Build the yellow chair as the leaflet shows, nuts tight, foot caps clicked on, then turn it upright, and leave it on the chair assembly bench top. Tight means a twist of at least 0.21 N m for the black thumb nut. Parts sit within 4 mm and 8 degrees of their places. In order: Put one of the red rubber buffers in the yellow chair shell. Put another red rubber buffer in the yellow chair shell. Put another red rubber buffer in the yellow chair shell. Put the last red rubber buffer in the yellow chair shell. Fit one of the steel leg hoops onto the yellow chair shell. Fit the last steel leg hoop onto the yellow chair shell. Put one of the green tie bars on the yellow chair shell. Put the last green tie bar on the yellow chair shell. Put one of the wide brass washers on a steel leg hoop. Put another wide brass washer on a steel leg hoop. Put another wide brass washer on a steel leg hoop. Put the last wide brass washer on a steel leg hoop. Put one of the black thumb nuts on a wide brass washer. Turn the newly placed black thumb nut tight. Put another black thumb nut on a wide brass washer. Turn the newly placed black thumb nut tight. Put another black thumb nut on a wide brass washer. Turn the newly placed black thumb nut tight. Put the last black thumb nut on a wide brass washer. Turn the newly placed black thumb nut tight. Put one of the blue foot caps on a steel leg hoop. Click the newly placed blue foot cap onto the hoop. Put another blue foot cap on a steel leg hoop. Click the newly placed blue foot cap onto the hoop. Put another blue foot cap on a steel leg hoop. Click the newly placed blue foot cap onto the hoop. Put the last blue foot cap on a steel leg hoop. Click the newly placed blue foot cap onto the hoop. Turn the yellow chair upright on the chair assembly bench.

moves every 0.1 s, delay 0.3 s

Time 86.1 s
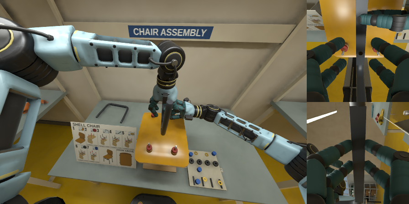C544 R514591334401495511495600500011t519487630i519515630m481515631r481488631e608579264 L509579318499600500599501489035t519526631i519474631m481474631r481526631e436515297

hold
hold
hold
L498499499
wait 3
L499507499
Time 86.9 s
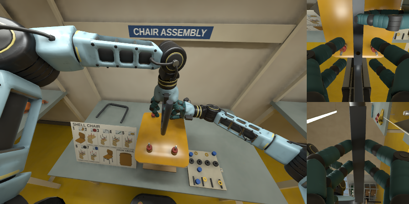C544 R514591334401495511495600500011t519487630i519515630m481515631r481488631e609579264 L510579318500600500599500489035t519526631i519474631m481474631r481526631e437516297

L499514499
L499521499
L499523499
L499523499
L499521499
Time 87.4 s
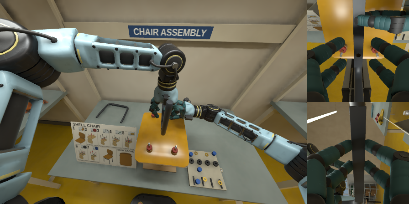C544 R514591334401495511495600500011t519487630i519515630m481515631r481488631e609579264 L510580318500600500599500489035t519526631i519474631m481474631r481526631e437516297

L499515499
hold
hold
Lt500494500i500505500m500505500r500495500
L499500499
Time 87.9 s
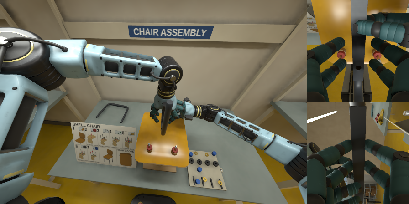C544 R514591334401495511495600500011t519487630i519515630m481515631r481488631e609579264 L510589319500600500599500489035t519526631i519474631m481474631r481526631e437519299

Lt500494500i500505500m500505500r500495500
Lt500494500i500505500m500505500r500495500
Lt500494500i500505500m500505500r500495500
Lt500494500i500505500m500505500r500495500
Lt500499499i500505500m500505500r500495500
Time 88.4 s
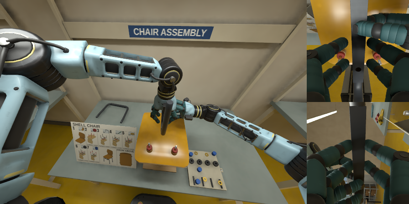C544 R514591334401495511495600500011t519487630i519515630m481515631r481488631e609579264 L510590319500600500599500489024t519519631i519479631m481479631r481521631e437520299

Lt500500499i500505500m500505500r500495500
Li500499500m500499500r500498500
Lt500487496i500515494m500515494r500485494
Lt500477489i500530483m500530483r500470483
Ri500462476m500460472r500540469 Lt500471483i500540472m500540472r500461472
Lt500472484i500539473m500539473r500462473
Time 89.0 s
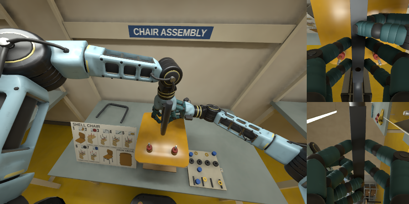C544 R514591334401495511495600500011t519487630i519515630m481515631r481488631e609579264 L510590319500600500599500489016t519516631i519484631m481484631r481516632e437520299

Lt500473485r500463474
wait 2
Rt500513494i500479491m500477489r500523488
Rt500499500i500499500m500501500r500501500
Rt500498500i500502500m500502500r500498500
Rt500496500i500504500m500504500r500496500
Rt500490500i500510499m500509499r500488499
Rt500489500i500512499m500511499r500487499
Rt500492501i500508500m500507500r500491500
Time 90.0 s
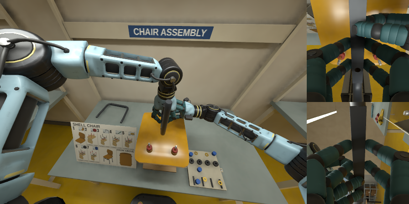C544 R514591334401495511495600500015t519485630i519517631m481517631r481486632e609579264 L510590319500600500599500489011t519513630i519486631m481486630r481513630e438520299

Ri500503500
hold
Rt500499500i500499500
hold
hold
hold
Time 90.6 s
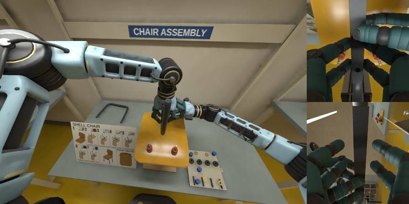C544 R514591334401495511495600500038t519473631i519527631m481528631r481473631e609579264 L510590319500600500599500489011t519513630i519486631m481486630r481513630e438520299

hold
R498499498
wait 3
R507500498
R517500497
R533501495
R545501494
R553502493e516488482
R555501493
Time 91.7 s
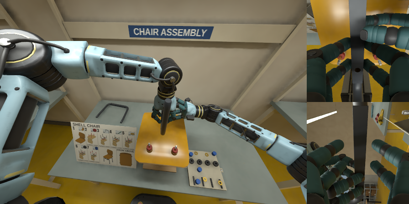C544 R517591333401495511495600500038t519473631i519527631m481528631r481473631e610578263 L510590319500600500599500489011t519513630i519486631m481486630r481513630e438520299

R548501494
R537501496
R522500497
Lt500474486i500539472
R503499498
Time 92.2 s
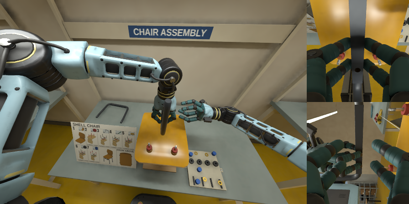C544 R537592331401495511495600500038t519473631i519527631m481528631r481473631e615574255 L510590319500600500599500489011t519513630i519486631m481486630r481513630e437520299

hold
hold
hold
R505497495494497495500t500497500i500503500m500502500r500497500 L501500502501492500500
R511495491488495490500t500494500i500506500m500506500r500493500 L504501506501482500500
R520492485480492484500t500494500i500506500m500506500r500493500 L508504512501468499500e515498499
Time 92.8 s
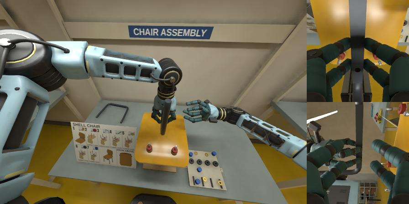C544 R541592331401495511495600500038t519473631i519527631m481528631r481473631e617574254 L510590319500600500599500489011t519513630i519486631m481486630r481513630e437520299

R527490481474491480500t500495500i500505500m500505500r500494500 L511506518501456499500e520498499
R531489479470492476500t500496500i500505500m500504500r500496500 L513507521501447499500e524499498
R532489478468495473500r500497500 L514508524502442499500
R532489478468499471500 L515508525502440499500
R532488478468503470500 L515509526502439499500
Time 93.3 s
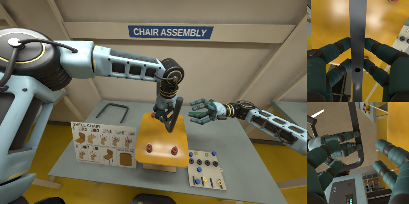C544 R547590326401513502512597479051t519466631i519533631m481533631r481466631e619568252 L513592323500600500597500523011t519513630i519486631m481486630r481513630e441520299

R531488477469508470500 L516513527502440499500
R531488477470513469500 L517519527502444499500
R530489477472517469500 L516522525502453499500
R529489478474521469500 L513522521502465499500
R529490478475525470500 L508515513502478500500
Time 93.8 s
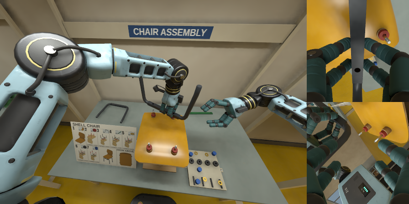C544 R559587319410543491541572444056t519464631i519536631m481535631r481464631e622558248 L519596332501600501556499583011t519513630i519486631m481486630r481513630e451521299

R528490478477528471500 L503508506
R527490478479531473500
R526490479481532474500
R523491482485529478500
R518493486488524482500
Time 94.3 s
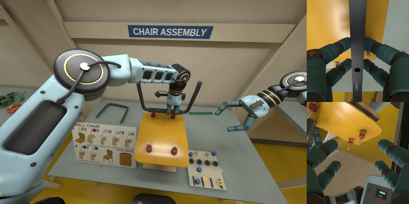C544 R573584309434575493537524410056t519464631i519536631m481535631r481464631e624552239 L524603340500600503512497599011t519513630i519486631m481486630r481513630e460528299

R511495491493516488500
hold
R501498497
hold
hold
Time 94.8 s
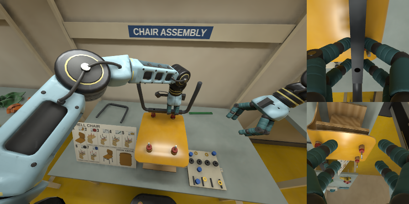C544 R581582304453588498507501400056t519464631i519536631m481535631r481464631e625550233 L524604341500600503512497599011t519513630i519486631m481486630r481513630e461528299

Lt500475487m500539472
hold
hold
L498497499
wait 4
L497499507499500500500
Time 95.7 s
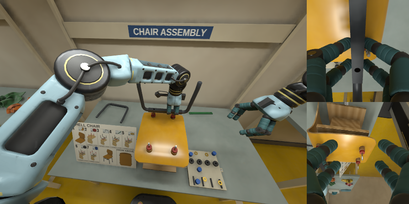C544 R582581304455589498506500400056t519464631i519536631m481535631r481464631e625550232 L524603341500600503512497599011t519513630i519486631m481486630r481513630e461528299

L496500515498500500500e506519505
L495502517498500501500
L496504513
L497505506
L498505502500500500500
L498505499
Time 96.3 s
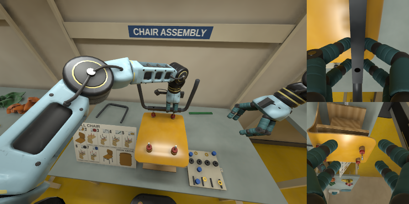C544 R582581304455589498506500400056t519464631i519536631m481535631r481464631e625550232 L524604345500600501512499599011t519513630i519486631m481486630r481513630e462532300

L498505499
L498506499
L498505499
L499503498
L499501498
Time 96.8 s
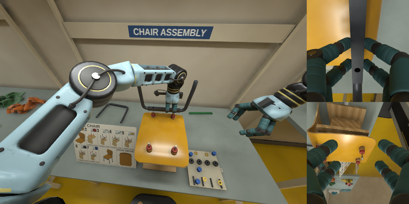C544 R582581304455589498506501400056t519464631i519536631m481535631r481464631e625550232 L523607346500600501512499599011t519513630i519486631m481486630r481513630e462535301

hold
hold
L498498498
hold
hold
hold
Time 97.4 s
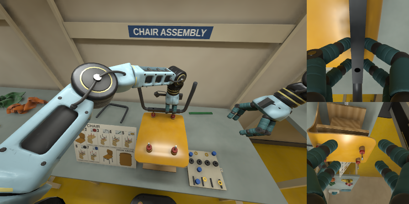C544 R582582304455589498506500400056t519464631i519536631m481535631r481464631e625550232 L523609346500600501512499599011t519513630i519486631m481486630r481513630e463536301

L499504498
L499510498
L498516498
L498518499e502518504
L498516499
L498512499
hold
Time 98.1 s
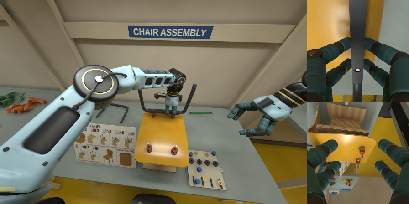C544 R582582304455589498506500400056t519464631i519536631m481535631r481464631e625550232 L523612346500600501512499599011t519513630i519486631m481486630r481513630e463537301

Lt500476488i500539471r500463473
hold
hold
hold
Lt500487495i500522489m500522489r500479490
Lt500500499i500500501m500499500r500499500
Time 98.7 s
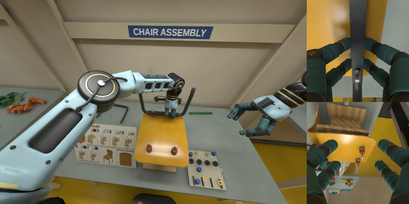C544 R582582304455589498506500400056t519464631i519536631m481535631r481464631e625550232 L523616346500600501512499599011t519513630i519486630m481486630r481513630e462541302

Lt500502500i500498500m500498500r500502500
Lt500504500i500496500m500496500r500504500
Lt500508500i500493499m500493500r500508500
Lt500508500i500492500m500493500r500508500
Li500495500m500495500
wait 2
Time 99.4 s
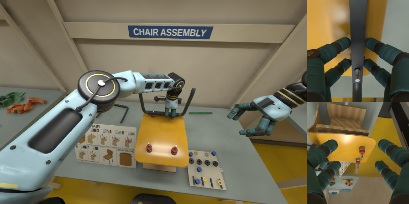C544 R582582304455589498506500400056t519464631i519536631m481535631r481464631e625550233 L523616346500600501512499599021t519519631i519481631m481481631r481518631e463541303

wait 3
L499500498
hold
hold
L499489499
L498477498
L494463492
L487456482
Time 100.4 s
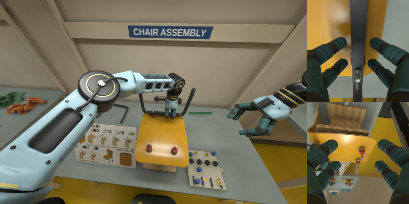C544 R582582304455589498506500400056t519464631i519536631m481535631r481464631e625550233 L523616346500600501512499599032t519524631i519476631m481476631r481524631e463541302

L477461466
L466470453
L453481447
L443487450498500501500
L433492463
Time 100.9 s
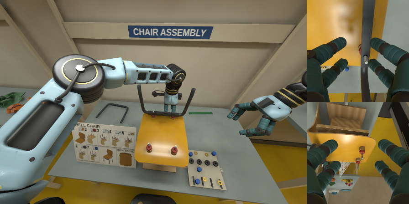C544 R582582304454589498506500400056t519464631i519536631m481535631r481464631e625550232 L519603340500600501512498599032t519524631i519476631m481476631r481524631e456532302

L427495478
L422498490e434492482
L421499496e435497479
L420500498
L420499499498500500500t500503500i500497500m500497500r500503500e432515474
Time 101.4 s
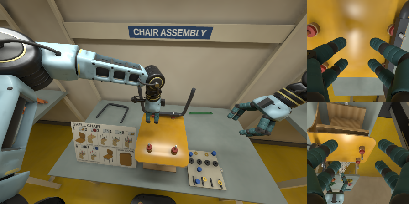C544 R582582304454589498506501400056t519464631i519536631m481535631r481464631e625550233 L499599327500600501512499599032t519524631i519476631m481476631r481524631e431519299

L421495497497501496500e428526468
L422488494495503491500t500503500i500496500m500496500r500503500e424538459
L423480490493505483500m500498500r500502500
L425473486492507478500
L428468484493508474500
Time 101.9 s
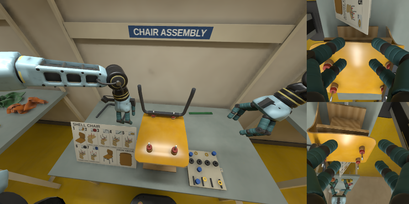C544 R582582304454589498506501400056t519464631i519536631m481535631r481464631e626550233 L466597326503600499512500599037t519527631i519474631m481474631r481526631e404521289

L433468483495508474500
L443472485498506477500
L456479488500505482500
L472487492
L486493495
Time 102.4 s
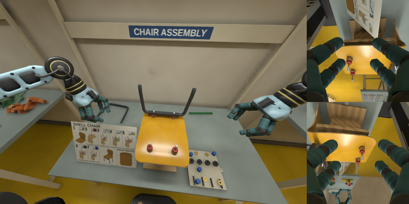C544 R582581304455589498506501400056t519464631i519536631m481535631r481464631e626550233 L439586321533594490522503598040t519528631i519472631m481472631r481528631e379539267

hold
hold
hold
hold
hold
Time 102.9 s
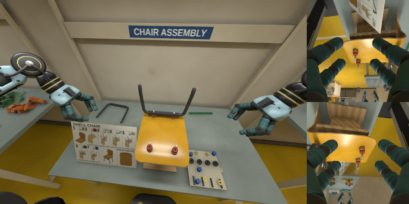C544 R582581304455589498506500400056t519464631i519536631m481535631r481464631e626550233 L430582319544589489525500597040t519528631i519472631m481472631r481528631e374546257

hold
hold
L501500500
hold
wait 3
B501502497
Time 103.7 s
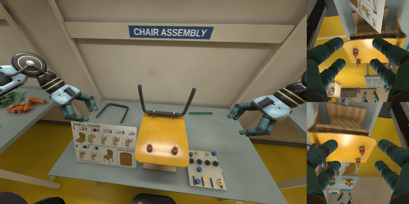C544 R582581304455589498506500400056t519464631i519536631m481535631r481464631e626550233 L430582319544589488525500597040t519528631i519472631m481472631r481528631e374546257

B505510489
B510521478
B516531466
B521540455
B526549446
B530555439
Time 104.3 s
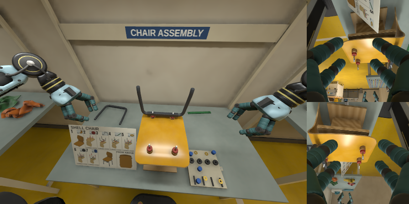C543 R582582305454589498506501400056t519464631i519536631m481535631r481464631e625550235 L430581320543590489525500597040t519528631i519472631m481472631r481528631e373546256

B532559435
B533560432
B533560432
B533558434
L501499498 B530555439
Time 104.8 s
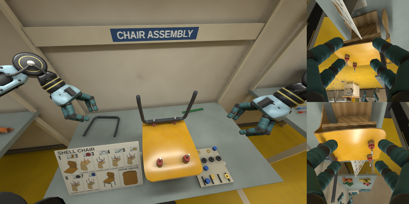C543 R582581304455589498506500400056t519464631i519536631m481535631r481464631e629550235 L430582320544589488525500597040t519528631i519472631m481472631r481528631e376546253

B526548446
B521540456
B516531466
B510521477
B505509489
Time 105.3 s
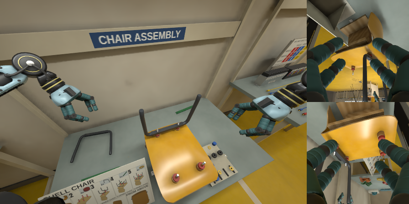C544 R582581304455589498506500400056t519464631i519536631m481535631r481464631e629550233 L431582319544589488525500597040t519528631i519472631m481472631r481528631e377546254

hold
hold
hold
hold
hold
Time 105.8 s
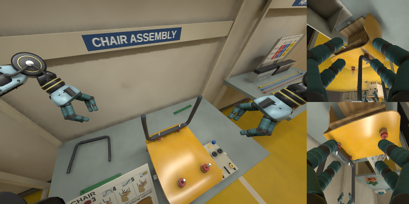C544 R583581304455589498506500400056t519464631i519536631m481535631r481464631e627550232 L431582319544589488525500597040t519528631i519472631m481472631r481528631e375546257

R498501500 L498502500
R500506498e500507501 L500506499e500506500
R501514498e500515501 L501514498e500515500
R501524498e500523500 L501523498e500523500
R500532499e500527500 L500531499e500528500
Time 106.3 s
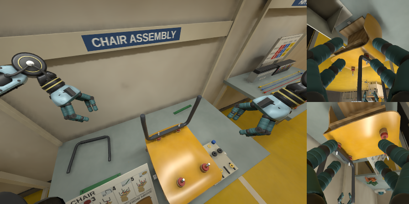C544 R582582304455589498506500400056t519464631i519536631m481535631r481464631e626550233 L430582319544589488525500597040t519528631i519472631m481472631r481528631e374546257

R499533499e500529500 L499533499e500529500
R500532499e500530500 L499533499e500530500
R500530499e500530500 L500531499e500530500
R500529499e500530501 L500529499e500529501
R500529499e500529501 L501528499e500529501
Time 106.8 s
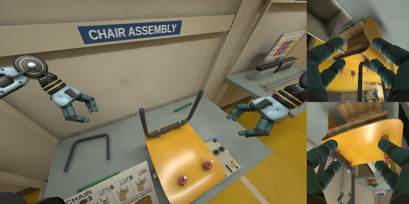C544 R582583304455589498506500400056t519464631i519536631m481535631r481464631e626549233 L430583319544589488525500597040t519528631i519472631m481472631r481528631e374545257

R500528499e500529501 L500527499e500528501
R500525499e500528501 L500525499e500527501
R500519499e500526502 L500519499e501524501
hold
hold
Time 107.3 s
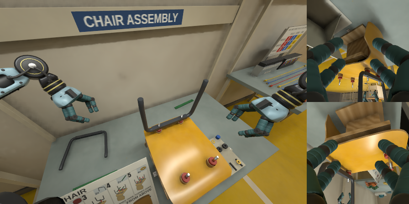C544 R582583304455589498506500400056t519464631i519536631m481535631r481464631e626550233 L430584319544589488525500597040t519528631i519472631m481472631r481528631e374547257

hold
hold
L494507502500498501500
L488516506500495503500
L479529512499490505500
L471539517499486507500
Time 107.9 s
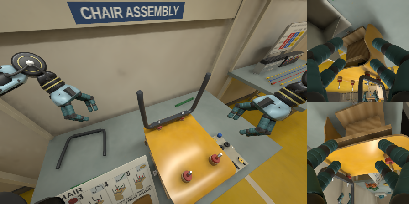C544 R582581304455589498506500400056t519464631i519536631m481535631r481464631e626550233 L430582319544589488525500597040t519528631i519472631m481472631r481528631e374546257

L465547521499484509500
L462551523500483511500
L461553523500484513500
L460554524500484514500
L460554524500485514500
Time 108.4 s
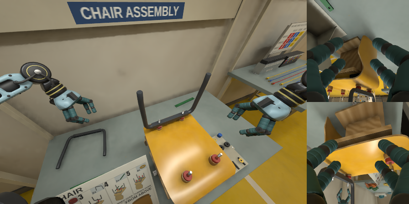C544 R582581304455589498506500400056t519464631i519536631m481535631r481464631e626550233 L422593325539592492513503599040t519528631i519472631m481472631r481528631e374548257

L460555525501486514500
L460555525501488515500
L460554525501489515500e511505529
L461552524500490515500e513510531
L463550523500491515500
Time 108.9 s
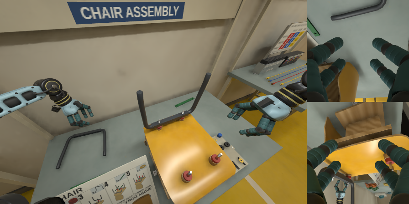C544 R582581304455589498506501400056t519464631i519536631m481535631r481464631e626550233 L407614335524597498491504600040t519528631i519472631m481472631r481528631e375548262

L469542519501493513500
L477533515501494510500
L486520509501496507500
L493510504501498504500
hold
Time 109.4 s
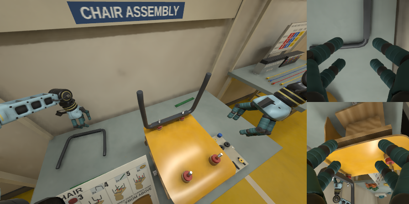C544 R582581304455589498506501400056t519464631i519536631m481535631r481464631e626550233 L392634344506600499478503598040t519528631i519472631m481472631r481528631e381551274

hold
hold
hold
hold
L500499500
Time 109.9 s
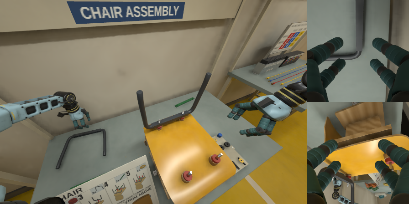C544 R582581304455589498506500400056t519464631i519536631m481535631r481464631e626550233 L388640347500600500475500597040t519528631i519472631m481472631r481528631e383552277

L501499500
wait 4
L499507499t500498500i500504500m500504500r500496500
L498517499t500495499i500509498m500509498r500491498
L496531499500499500500t500498500i500504499m500504499r500496499
L495541500t500494499i500510498m500509498r500491498
